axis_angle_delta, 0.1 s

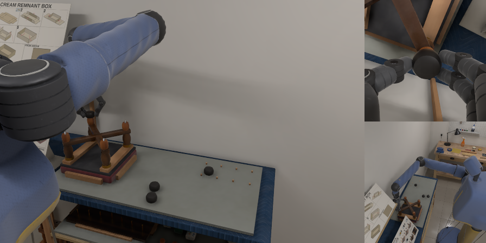R 796 162 231, -1 1 -100, -30 95 1, 37, tips 0 -30 176, 15 29 178, -15 29 177. Base. Camera -352 -666 801, 87 27 -41, 30 -95 1

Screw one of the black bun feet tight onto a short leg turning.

position: -0.2 -0.1 0.1; rotation: -0.02 0.01 -1.00 24.5; gripper: 2.2; thumb: 0.0 1.3 -0.4; index: 0.0 -1.1 -0.3; middle: 0.0 -1.1 -0.3
base: 0.0 0.0 0.0
